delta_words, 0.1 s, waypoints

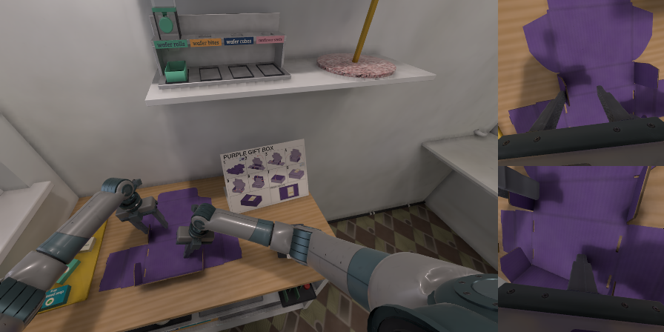R -253 805 351, -41 91 -9, 88 42 21, 0. L -390 745 436, 15 99 4, 96 -15 23, 72. Base. Camera 820, 0 67 74, 100 0 0

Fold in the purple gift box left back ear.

R right 1 down 14 near 3 tipright 1 L right 39 down 39 away 10 tipright 2 close 1 B500501500
